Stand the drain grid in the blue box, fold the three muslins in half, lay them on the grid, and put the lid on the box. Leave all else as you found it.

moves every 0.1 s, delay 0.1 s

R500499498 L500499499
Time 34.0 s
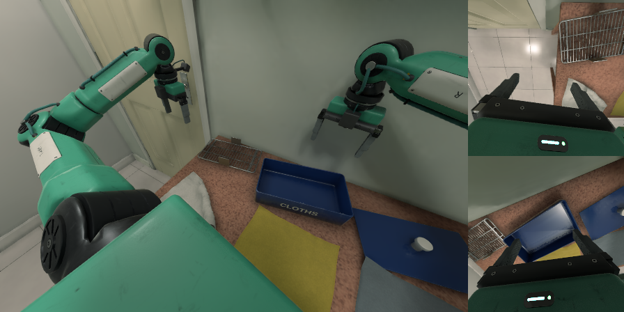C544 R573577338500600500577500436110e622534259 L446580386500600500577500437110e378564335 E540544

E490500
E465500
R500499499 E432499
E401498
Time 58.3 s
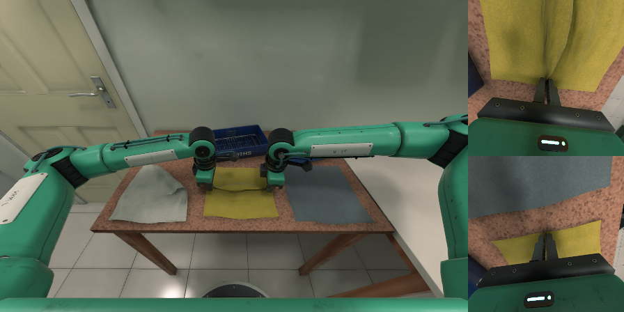C544 R533625335501600500494500400005e622552315 L478627337499600500495500400006e388578318 E500543

hold
hold
R500483501501499500500 L500483500
R500465503501498500500e501481497 L500465501e503479505
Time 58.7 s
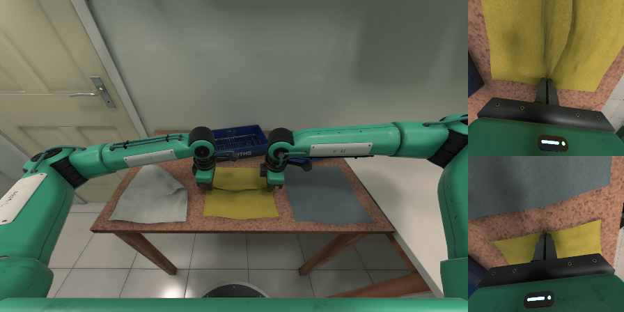C544 R533625335500600500493500400002e622551314 L478626337500600500495500400002e388577318 E500543

R499452505501497500500e501475496 L500452503501498500500
R499448508501496500500e499475496 L499449503502497501500
R498447512502495500500e497477497 L499448505502496501500e503465504
R498448516503494500500e495478498 L500449506502495500500e502458501
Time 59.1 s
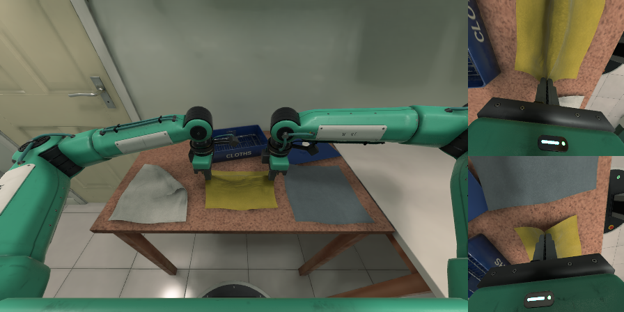C544 R533605338500600502498502400002e622541312 L478606339500600502498502400002e389564320 E500543

R498449519503494500500e494479499 L499449508503494500500e502459500
R498452524504494500500e492481500 L499452512505494500500e502457498
R497458532506494500500e489485503 L498458521506494500500e504463497
R495466540507495501500e486489505 L497466530507494501500e506475500
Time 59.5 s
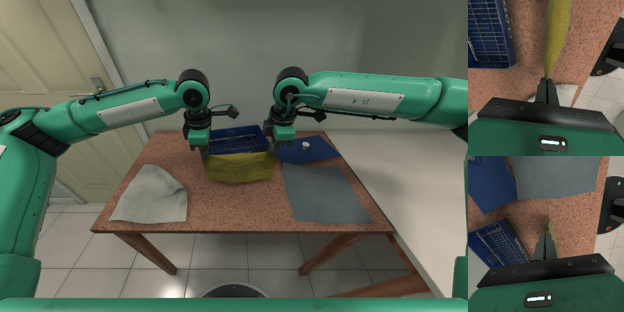C544 R532585348500600507507507400002e619533312 L478586344499600507507507400002e389546319 E500543

R494477548508495501500 L496477538508495501500e508488502
R494487553509495501500 L496486544509496501500e508493503
R494494555510496501500 L495494547509496501500e507496503
R494497555510497501500 L495497548510496501500
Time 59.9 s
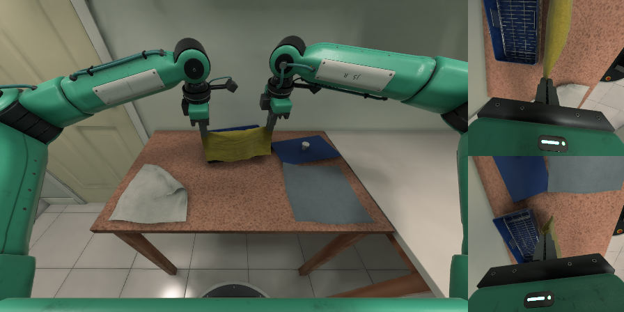C544 R529576368497598518514518403002e612531316 L476577361497598518514518403002e393542320 E500543

R494499554510497502500 L495498548510496502500
R494499554510497502500 L495498548510497502500
R494499555511496501500 L495498548510497502500
R493499554510496501500 L495498547510497501500
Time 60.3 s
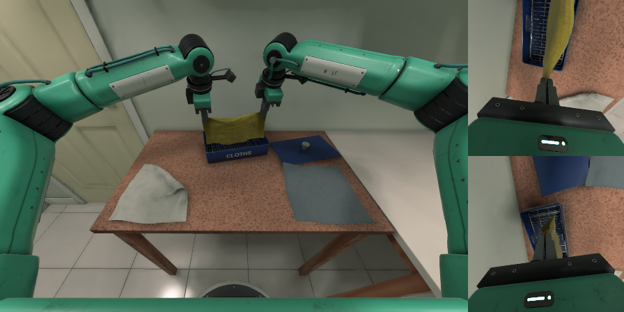C544 R526575392493595530518531407002e604534321 L473576381493595530518531406002e397542322 E500543

R494499546509497501500 L496498541509497501500e512500505
R496499536507498501500 L496499532507498501500e510500504
R498499522505499501500 L498498519505499501500e508499503
R498499510503499501500 L499499509503499500500
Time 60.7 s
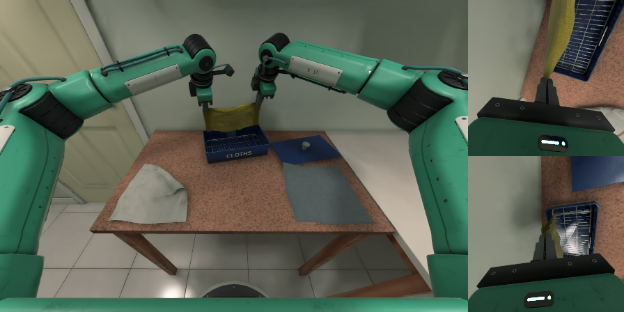C544 R524575410491591540521541411002e596536324 L472576397490591539521541411002e402541323 E500543

hold
R500499500501500500500 L500499500
hold
hold
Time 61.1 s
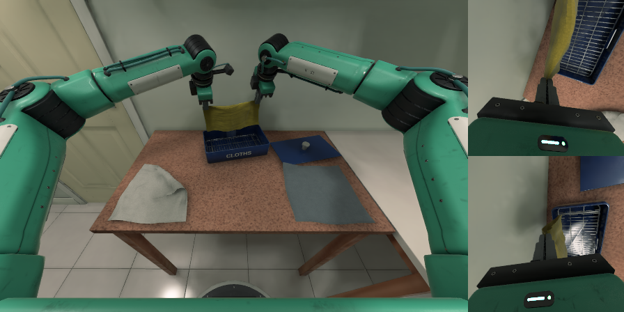C544 R524574412490590541521543412002e596536324 L471576399490591541521542412002e402541323 E500543

hold
hold
hold
hold
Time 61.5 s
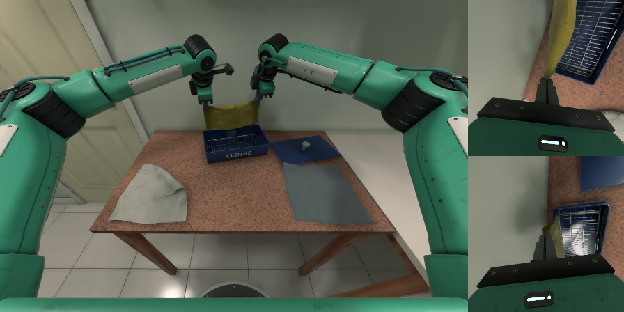C544 R524574412490590541521543412002e596536324 L471576399490591541521542412002e402541323 E500543

hold
hold
hold
hold
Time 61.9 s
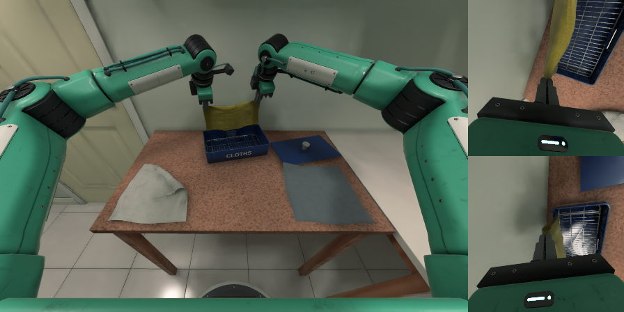C544 R524574412490590541521543412002e596536324 L471576399490591541521542412002e402541323 E500543

hold
hold
hold
hold
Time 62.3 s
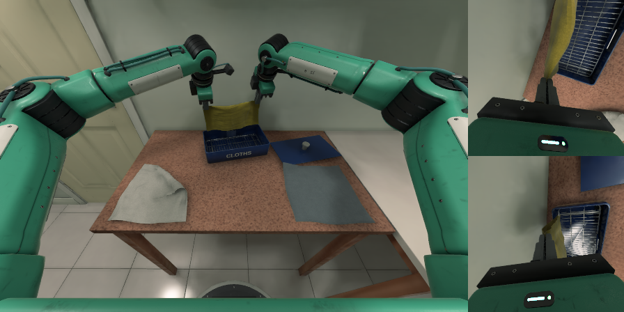C544 R524574412490590541521543412002e596536324 L471576399490591541521542412002e402541323 E500543

hold
hold
R502512500 L499513503
R504526502 L497526508
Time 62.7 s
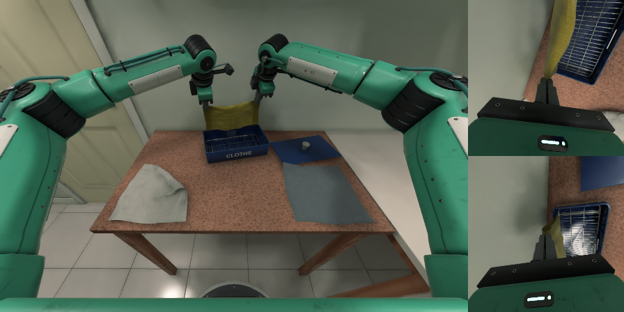C544 R524575412490590542521543412002e597537325 L471576399490591541521542412002e402542324 E500543

R503533508 L496533514
R501530511 L496530515
R499528508498500499500 L498528509499500500500
R500527501496500499500 L500527501497500499500
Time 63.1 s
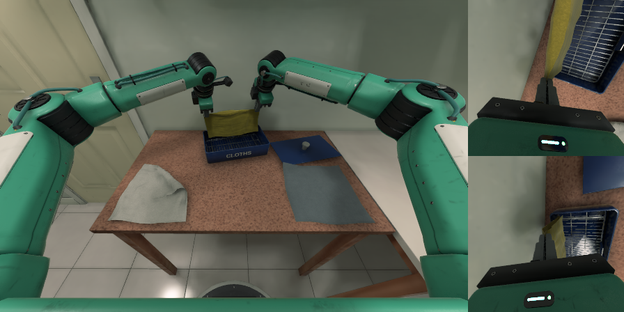C544 R525588415490591541521542412002e595544326 L470590405490591541521542412002e402549325 E500543

R503527488493500498500 L502527488494500498500
R506526476491500498500e504507500 L505526477491500498500e498512500
R507525470490500497500 L506524471490500498500e498510500
R507524471490500497500 L506524471489500498500
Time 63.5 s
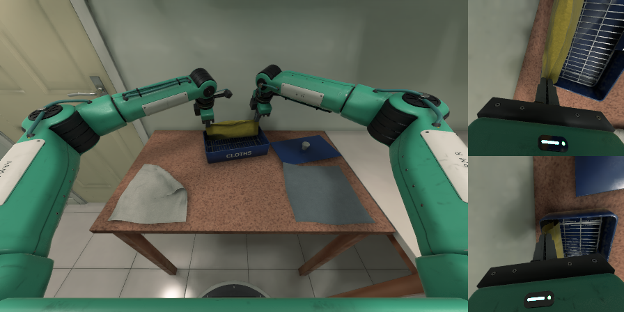C544 R526600410493595531522532408002e597547326 L472601399493595531522532408002e401554325 E500543

R506525473489501498500 L506525472489500497500
R505524474488500498500 L505525475489500497500
R505523475489500497500 L505523476489500498500
R505523476489500497500 L505522476489500498500
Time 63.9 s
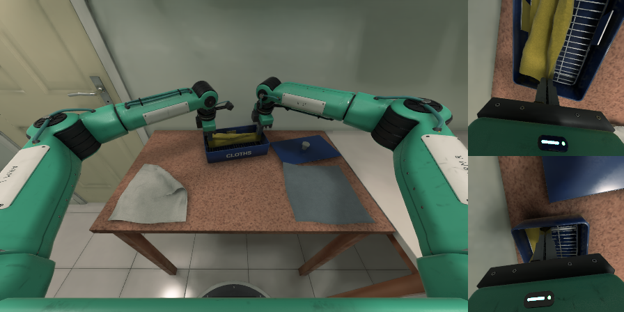C544 R529610399496599515523516404002e599551326 L474612388496599516523517404002e400561325 E500543

R505522477489500498500 L506522477489500497500
R505519480490500498513 L505520480490500497513
R503512487494500498500 L502512487493500499500
hold
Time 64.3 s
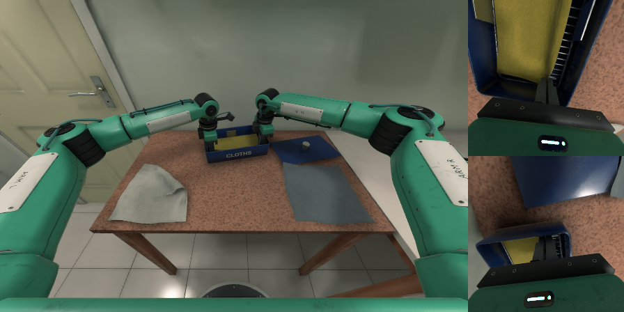C544 R531619390500600501523501403015e599555326 L476621380500600501523501403002e400566325 E500543

L500499498
hold
hold
hold
R500499499
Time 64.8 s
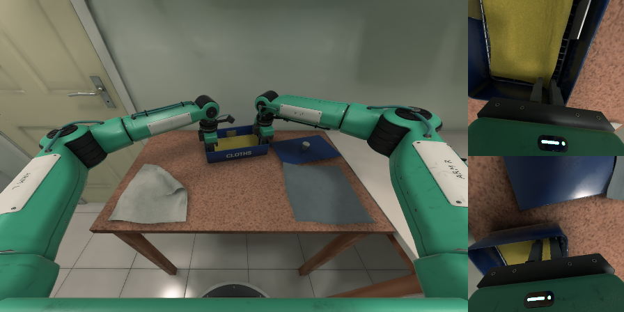C544 R531620390500600500523500403015e599555326 L476621379500600500523500403015e400566325 E500543

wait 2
R500483499 L500483499
R500466499 L500467499e501482501
R498454498 L499454498
R494453495500499500500 L494453496500501500503
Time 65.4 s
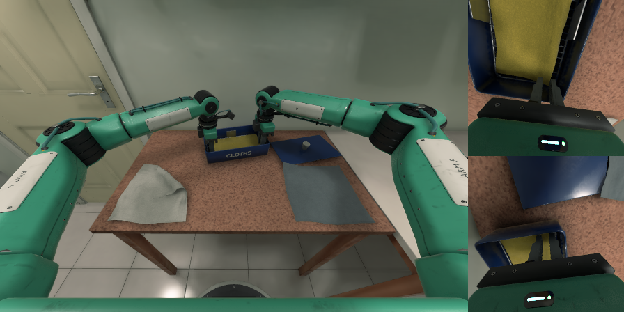C544 R531611390500600501523500403015e599549326 L476612379500600500523500403015e400560325 E500543

R480465488499496500500 L481465491500502500500
R466481480499492500503e482489505 L468481485500503500500
R457494475500490500500e480494506 L459494481500503500503
R455499473501490500505 L457499480500503500505
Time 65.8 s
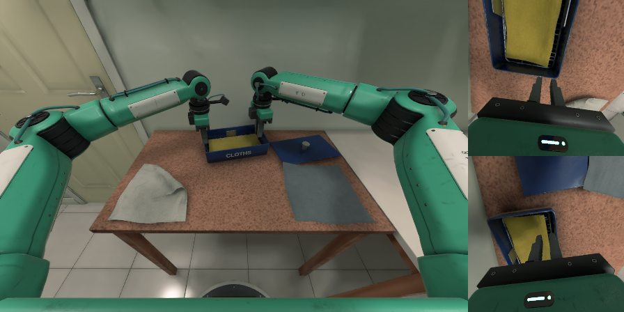C544 R521599384500600500531500405015e594544327 L467600375500600500520500402021e389556320 E500543

R456502473500490500500 L458503480500503500500
R456502473500490500507 L459503480500504500503
R456503473500490500500 L459503480500504500500e465502473
R456503473500490501500 L458502480500503500503e467501472
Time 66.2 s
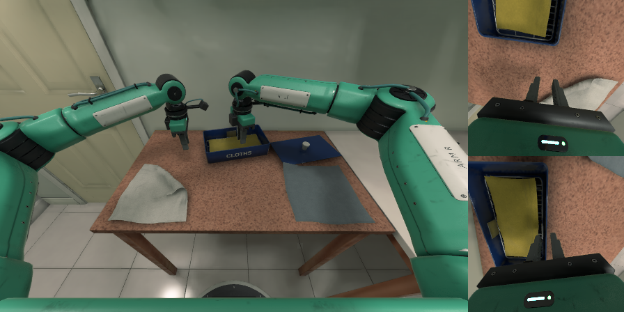C544 R503600373501600501544500410022e583543330 L449602367500600501515501401026e374558308 E500543

R456502474500490501500 L459501480499503500500e469503471
R456502474500490500503 L459502480499503500500e471504470
R456502473499490500500 L459502480500504501500e473503469
R457501473500490500500 L459502480500504501505e474503468
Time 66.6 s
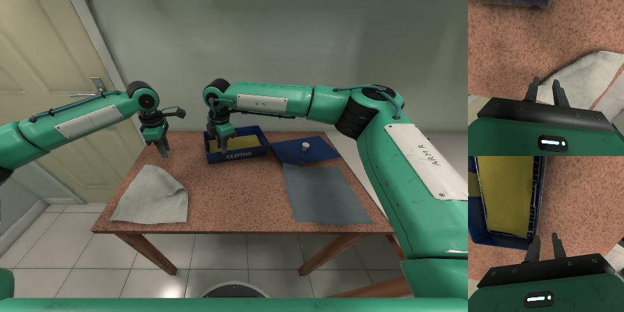C544 R484602362501600500557500418025e570544332 L431604359501600500511500401029e361560295 E500543

R457501473500490501500 L460502480500503500500e477503467
R457501473500490501503 L460501480500503500503e478501466
R457503473500491500500 L459502480500503500500
R457502474500491500500 L459501481500503500500
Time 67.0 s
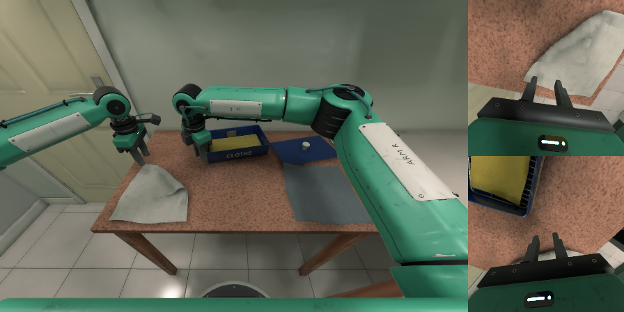C544 R465602351500600500568500427028e554544332 L414604350500600501505501400037e351560279 E500543

R457502473500490500500 L459502480500503501500
R457502473500490501503 L460502480500504501505
R457502473500490501500 L460501481500504500500
R458502474500490501500 L460501481500503500500
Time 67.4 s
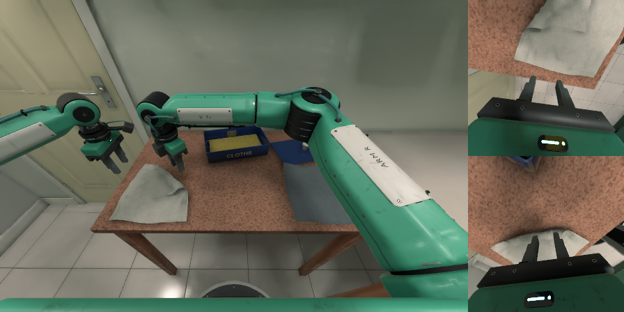C544 R447604340500600500578500437031e537546329 L396605342500600501500501400042e344561263 E500543

R464501478500492500500 L466502483500503500500
R472501482500494500500 L474501486
R484500489501496501500 L485500492
R493499494501498501500 L493499496500501501503
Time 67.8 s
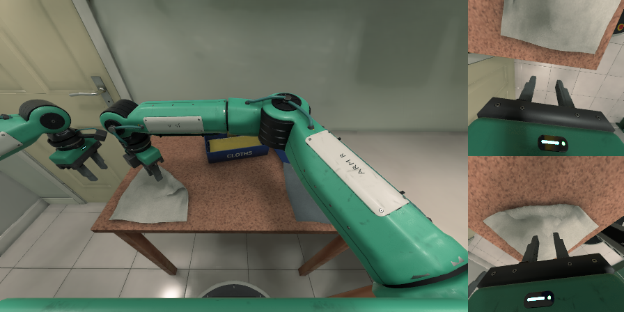C544 R433605331501600500585499447031e526547325 L383606336501600501497501400042e341561253 E500543

R499499498
L500498499
hold
hold
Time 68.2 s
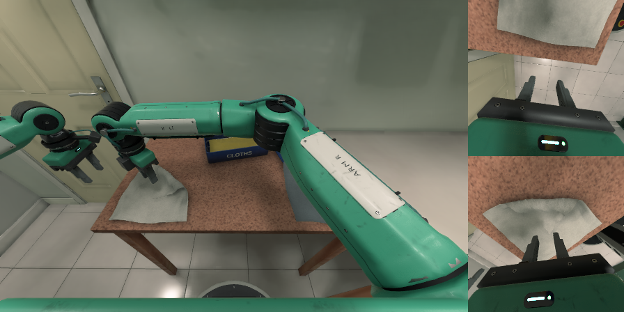C544 R431605331500600500585500447031e525547324 L381606336500600501496501400045e341561252 E500543

hold
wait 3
R502499499 L502499499
hold
hold
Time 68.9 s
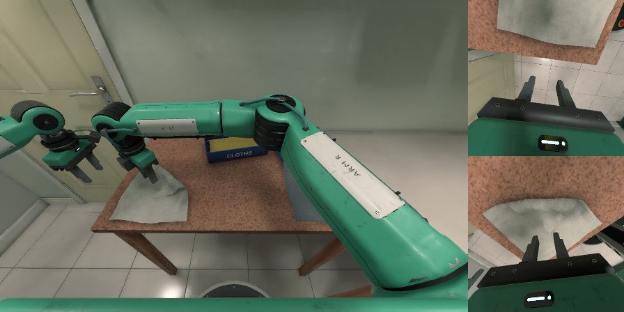C544 R432605331500600500585500447031e525547325 L382606336500600501496501400045e341561252 E500543

hold
R502513497500502500500
R504529494500504500500
R505537493499505500500
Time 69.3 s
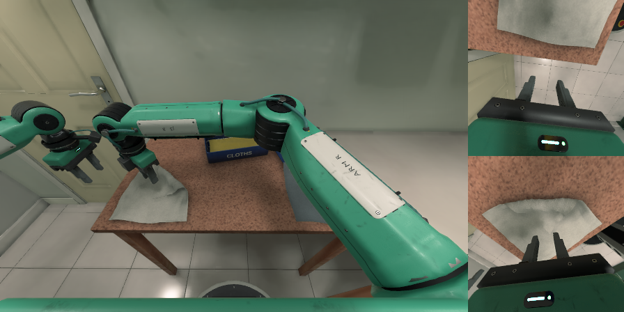C544 R432609330500600500584500446031e525550325 L382606336500600501496501400045e341561252 E500543

R504536494500505500500
R503530496
R502522498500501500500 L501498499
R501512499
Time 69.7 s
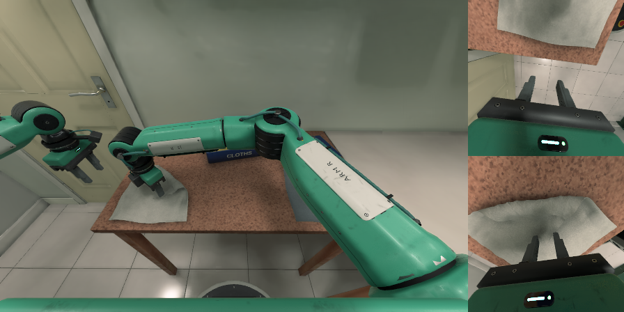C544 R433623328500600500581500441031e526557326 L382606336500600501496501400045e341561252 E500543

R501505499500500500492
R500501498
R500501498500500500490
R500501498500500500496
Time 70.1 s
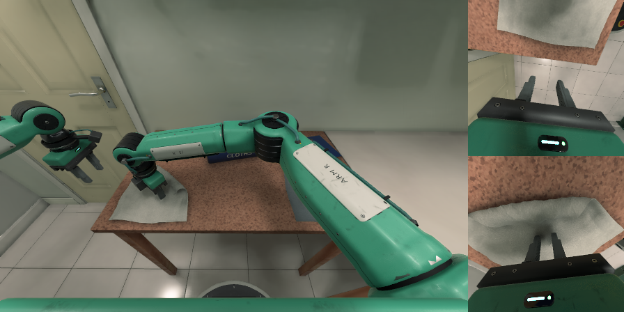C544 R433625329500600500581500441021e525557326 L382606336500600501496501400045e341561252 E500543

R500500498500500500493
R500500497
R500500497500500500493
R500500497500500500493
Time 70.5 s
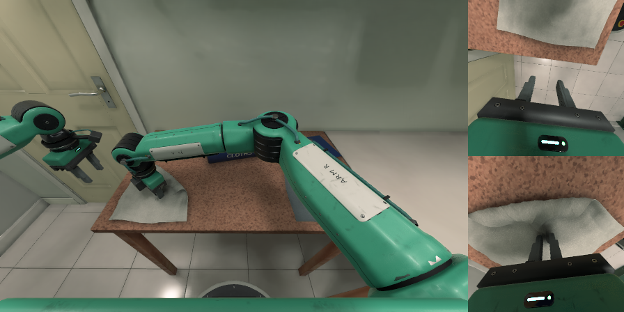C544 R433625328500600500580500441006e525557326 L382606336500600501496501400045e341561252 E500543

R500499498500500500495
R500499497
hold
R500499498
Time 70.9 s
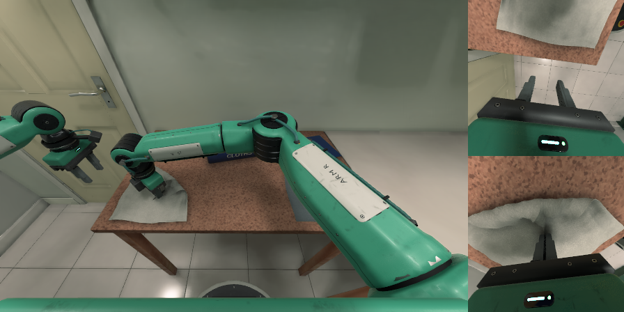C544 R433625328501600500580500441002e525557325 L382606336500600501496501400045e341561252 E500543

hold
hold
hold
R504486503
R507473507
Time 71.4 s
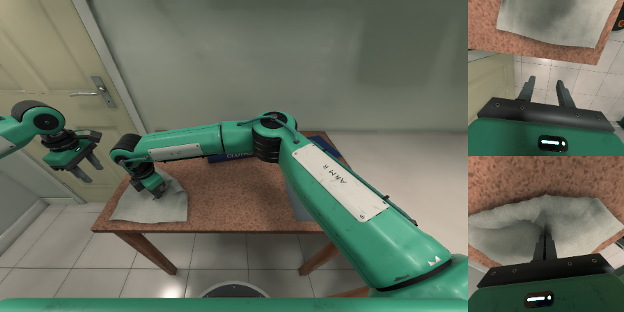C544 R433623328501600500580500441002e525556325 L382606336500600501496501400045e341561252 E500543

R512467512
R516470517
R521476525
R525483529
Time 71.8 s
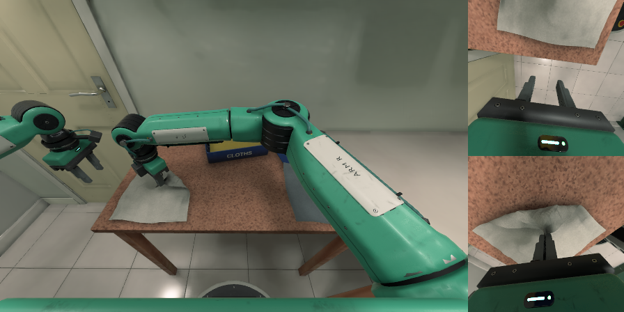C544 R439611335500600500581500441002e532550328 L382606336500600501496501400045e341561252 E500543

R527490531
R527497531500500500500
R525505529
R523512526
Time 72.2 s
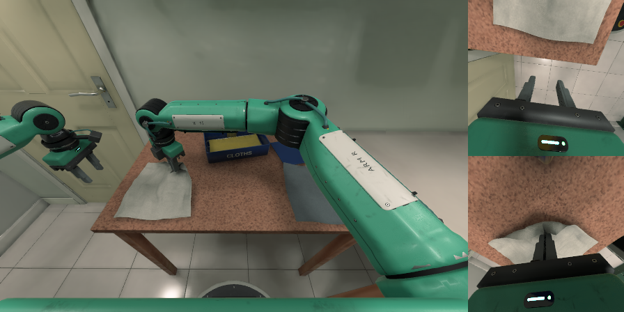C544 R449610349500600500581500441002e541550330 L382606336500600501496501400045e341561252 E500543

R521518523
R519521521
R517521519
R515518517500500500522
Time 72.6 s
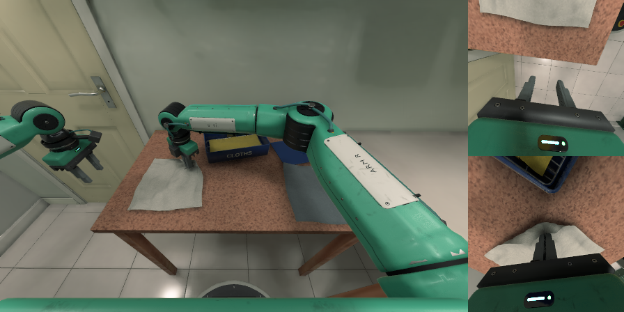C544 R457619358500600500581500441002e546555332 L382606336500600501496501400045e341561252 E500543

R510510510
R504503502
R501499499
hold
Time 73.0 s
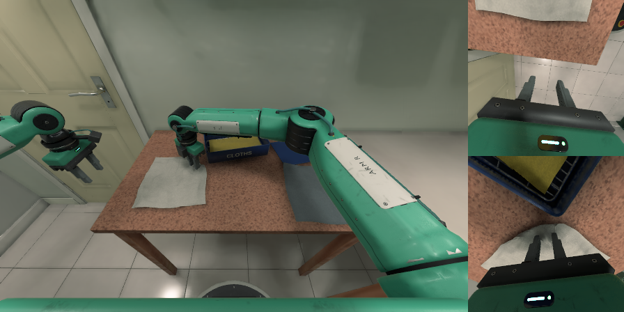C544 R459622361500600500581500441024e547557332 L382606336500600501496501400045e341561252 E500543

hold
R501482498500501500500 L506499499
R501466496500503500503 L511499499
R501468491500509500500 L515498499
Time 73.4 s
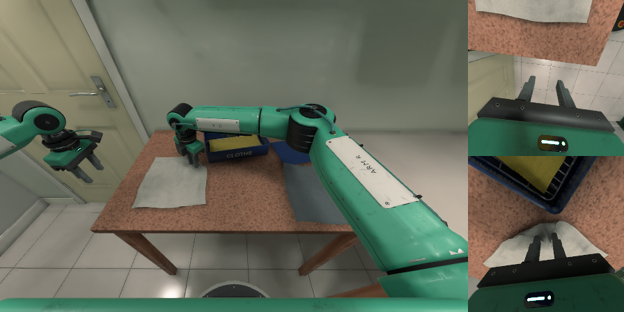C544 R459615360500600500579499439027e548553332 L384606336500600501496501400045e341561253 E500543

R502481485500516501504 L517498499
R502490482500519500500 L516499499499500500500
R502493482500519500500 L516499499
R502494481500519500500 L516499499
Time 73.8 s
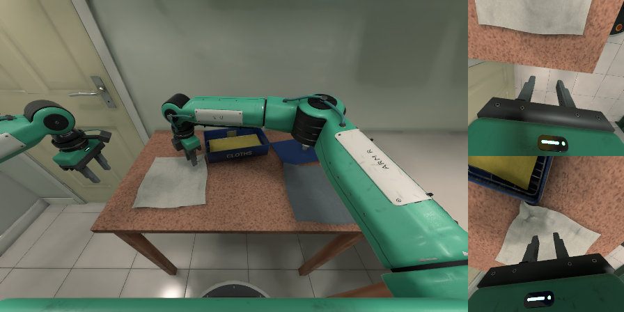C544 R459609354500600500562499421031e550549332 L390606336500600500496500400045e342561257 E500543

R502494481500519500506e504491499 L516499499e502497509
R502494482500519500500 L515499499
R502495482500519500500 L515498499
R503495482500519500500 L516498499
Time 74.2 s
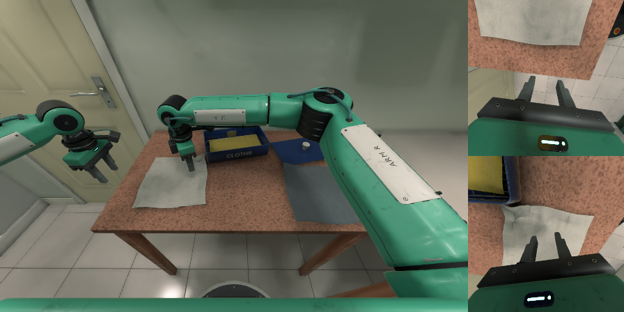C544 R460608347500600500538500407037e552545332 L396606336500600500496500400045e343560260 E500543

R503495482500519501505 L516498499
R502494482500519501500 L515499499
R502494482500519500500 L515499499
R502495484500517500500 L513499499
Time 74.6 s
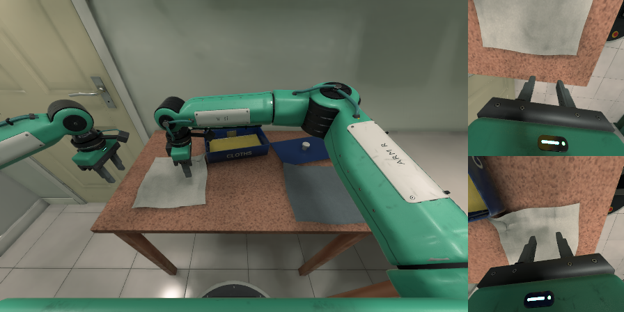C544 R461605339500600500510500401042e554542331 L402606336500600500496500400045e344561264 E500543

R502496487500513500500 L511498499
R501497492500508500500 L507499499
R501498496500504500503 L504499499
L502499499500499500500
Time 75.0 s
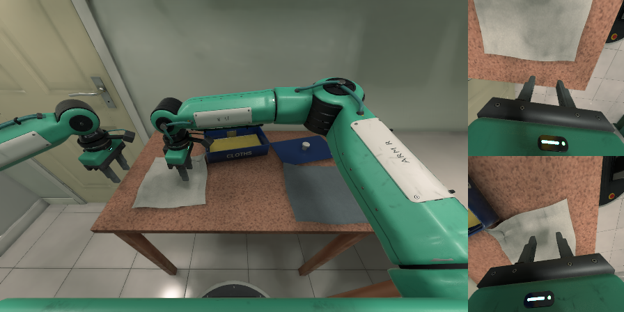C544 R461605336500600500497500400045e554541331 L405606336500600500496500400045e345561266 E500543

hold
R501499499
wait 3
R507508508500498500500 L506508507500499500500
R513518517500497500500 L511517515500498500500
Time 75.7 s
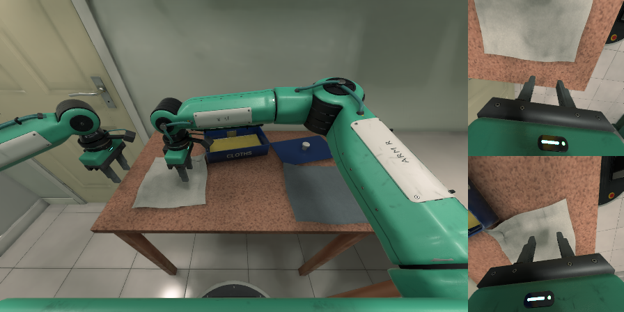C544 R461605336500600500497500400045e555542331 L406606336500600500497500400045e345561268 E500543

R518525524500496500500 L516525522500497500500
R518528525500495500500 L517527523500497500500
R516528522501496500500 L514528519500497500500e512507524
R512526516501497500500 L511525514501498500500
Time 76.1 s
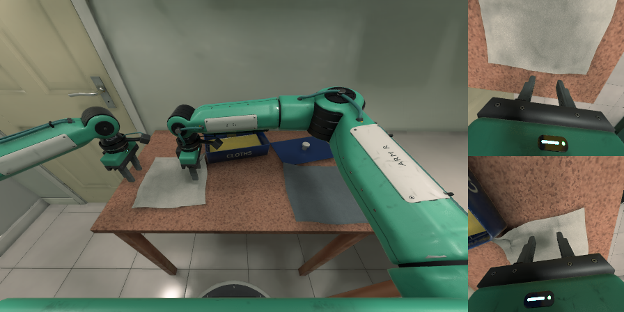C544 R468616346500600499503499400045e560549333 L412617345500600499501499400045e349564277 E500543

R507521508501498500500 L506521508
R503517502500499500500 L503517502
R501511499 L501511500
R501507499500500500490 L501506499500499500490
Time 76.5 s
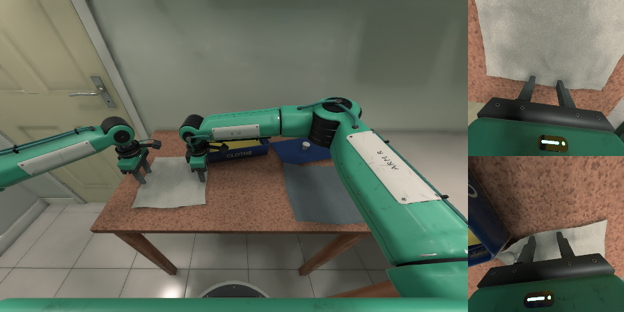C544 R470625350500600500506500400045e560553333 L414626348500600500502500400045e351566279 E500543

hold
R500502499500500500490 L501502499500500500490
R500502500500500500490 L502502499
R499502500500500500490 L502502500500500500490
